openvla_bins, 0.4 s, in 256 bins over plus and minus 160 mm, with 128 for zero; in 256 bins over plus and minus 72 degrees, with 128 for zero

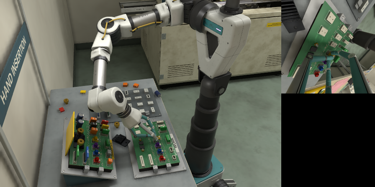R 52 195 1127, 55 60 58, 81 -55 -19, 20, tips 0 16 190, 12 11 201, -14 10 201. Base. Camera 892, -1 -79 -61

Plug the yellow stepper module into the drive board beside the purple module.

128 129 129 128 128 128 8 128 122 130 128 128 128 128 128 128 128 128 128
